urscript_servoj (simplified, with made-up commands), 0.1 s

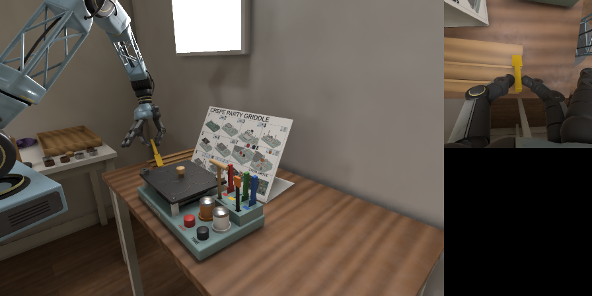R joints 9 38 34 103 -35 65 -122, 653 112 117, -14 -27 -95, -96 27 7, 12, tips 0 -19 176, 30 121 160, 0 16 178, -30 121 160. Torso joints 469. Base. Camera -57 -807 484, 75 56 -34, 59 -81 -3
servoj([0.1573, 0.6584, 0.5991, 1.7986, -0.6163, 1.1260, -2.1287])
rq_move(235)
set_thumb([0.000, -0.019, 0.176])
set_index([0.030, 0.121, 0.160])
set_middle([0.000, 0.016, 0.178])
set_ring([-0.030, 0.121, 0.160])
set_torso([0.469])
set_base([0.000, 0.000, 0.0000])

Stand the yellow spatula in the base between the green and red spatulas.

servoj([0.0424, 0.6743, 0.5405, 1.7221, -0.6760, 1.3400, -2.0811])
rq_move(240)
set_thumb([0.000, -0.018, 0.176])
set_middle([0.000, 0.015, 0.177])
set_base([0.000, 0.000, -0.0006])
